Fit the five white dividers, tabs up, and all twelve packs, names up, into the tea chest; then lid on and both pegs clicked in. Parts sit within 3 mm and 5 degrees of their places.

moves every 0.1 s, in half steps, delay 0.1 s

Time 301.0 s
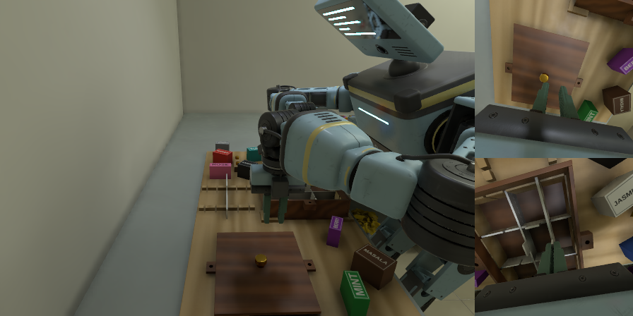C522 R551607469501600499496501600003e543556546 L521594385500600501600500504021e563542320

hold
hold
R500500500
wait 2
R500508500
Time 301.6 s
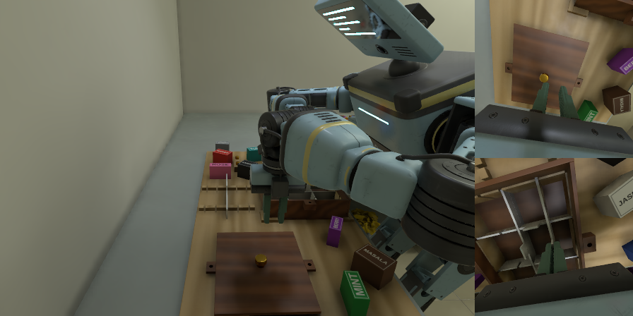C522 R551609469501600499496501600003e543557546 L521594385500600501600500504021e563542320

R500514500
R500516500
R500512500
hold
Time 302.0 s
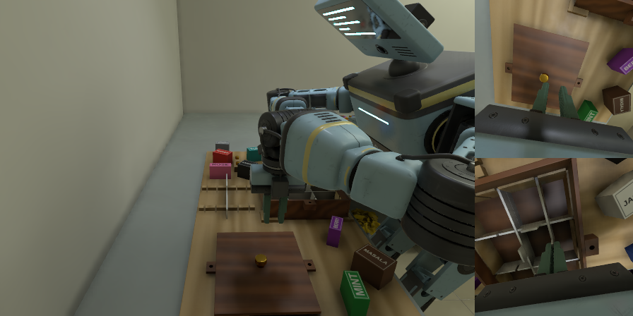C522 R551612469501600499496501600003e543559546 L521594385500600501600500504021e563542320

hold
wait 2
R500504500500500500515
hold
hold
